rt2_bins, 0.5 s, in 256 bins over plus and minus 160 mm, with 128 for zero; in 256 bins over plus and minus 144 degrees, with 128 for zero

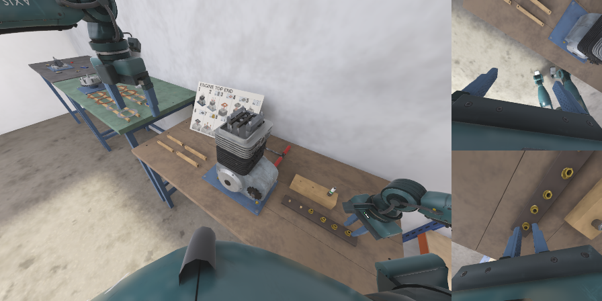R 247 -450 55, 0 1 -100, 100 4 0, 22. L 525 183 386, 0 0 -100, -46 -89 0, 110. Base. Head -7 43. Camera 112 -10 583, 73 -9 -68, -13 -99 0

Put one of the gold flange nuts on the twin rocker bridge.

0 126 125 118 127 128 128 204 128 128 128 128 128 128 0 128 128 128 128 128
